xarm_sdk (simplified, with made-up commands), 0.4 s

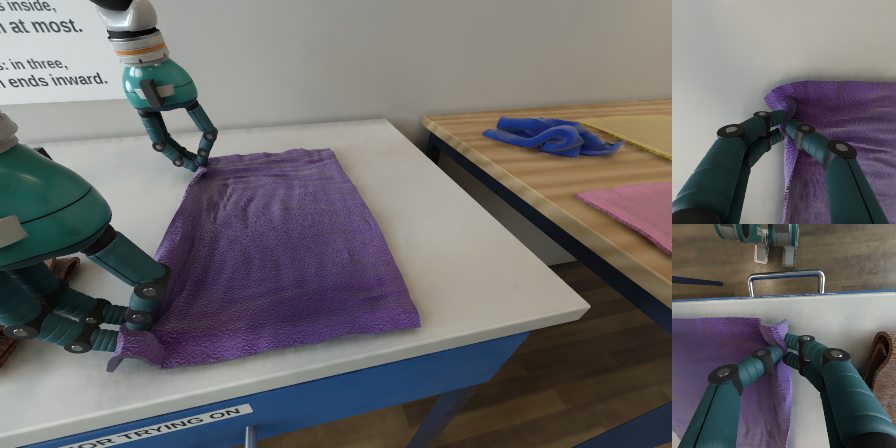R 324 163 853, 1 -8 -100, -16 98 -8, 0, tips 0 -9 144, 12 5 147, -12 6 146. L 632 213 854, 11 -6 -99, 13 -99 7, 0, tips 0 9 146, 12 -4 146, -12 -4 147. Base. Head -3 39. Camera 194 -4 1055, 78 -4 -63, -5 -100 0
right.set_servo_cartesian([323.9, 163.2, 852.5, -175.2, -0.2, -170.7])
right.set_gripper_position(0)
right.move_thumb(0.0, -9.5, 144.2)
right.move_index(11.5, 5.3, 146.9)
right.move_middle(-11.5, 5.7, 146.3)
left.set_servo_cartesian([631.7, 213.3, 854.2, 175.9, -6.0, 8.0])
left.set_gripper_position(0)
left.move_thumb(0.0, 9.4, 145.9)
left.move_index(11.5, -4.3, 146.0)
left.move_middle(-11.5, -4.4, 147.4)
base.move(0.0, 0.0, 0.0)
head.move(-3.0, 38.9)

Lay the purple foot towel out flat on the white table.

right.set_servo_cartesian([323.4, 168.6, 844.8, -179.8, -0.4, -170.6])
right.move_thumb(0.0, 12.5, 132.1)
right.move_index(11.5, -13.9, 136.6)
right.move_middle(-11.5, -12.6, 136.8)
left.set_servo_cartesian([631.1, 217.9, 845.5, 180.5, -4.9, 8.5])
left.move_thumb(0.0, -16.1, 131.4)
left.move_index(11.5, 13.3, 136.9)
left.move_middle(-11.5, 16.3, 136.4)
base.move(0.2, 0.0, 0.0)
head.move(-2.8, 38.9)
